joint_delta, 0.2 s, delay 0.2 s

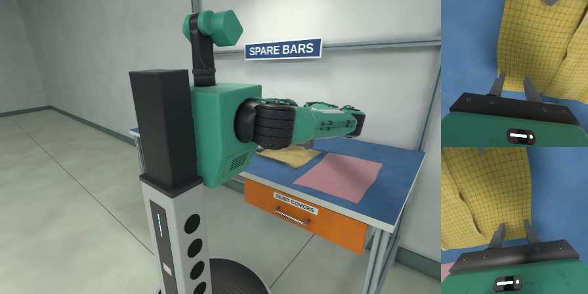R joints 80 15 -86 61 80 -86 -40, 733 -78 836, 1 0 -100, 100 -7 1, 42. L joints 79 11 -84 55 79 -87 -49, 743 63 835, 0 0 -100, -100 6 0, 42. Torso joints 580. Base. Camera -492 -593 1332, 67 65 -36, 69 -73 -5

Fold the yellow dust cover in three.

R497462504408497509446500 L499458503403495514446500 B500500500
